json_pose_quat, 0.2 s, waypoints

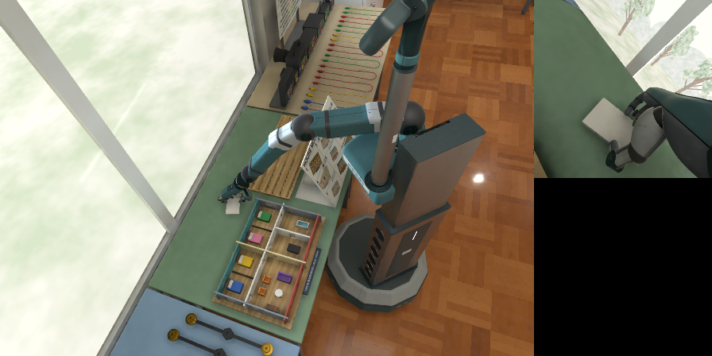R 333 641 795, -1 0 -100, 42 91 0, 35, tips 15 13 112, 16 81 112, 6 45 63. Base. Camera -579 659 2203, 56 -12 -82, -38 -91 -12
{"arm": {"position": [0.333, 0.641, 0.795], "rotation": [0.004, -0.216, -0.976, 0.000], "gripper": 0.035, "thumb": [0.015, 0.013, 0.112], "index": [0.016, 0.081, 0.112], "middle": [0.006, 0.045, 0.063]}, "base": [0.000, 0.000, 0.000]}

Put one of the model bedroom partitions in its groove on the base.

{"arm": {"position": [0.337, 0.637, 0.821], "rotation": [0.007, -0.225, -0.974, 0.003], "gripper": 0.020, "thumb": [0.015, 0.019, 0.111], "index": [0.016, 0.076, 0.111]}}
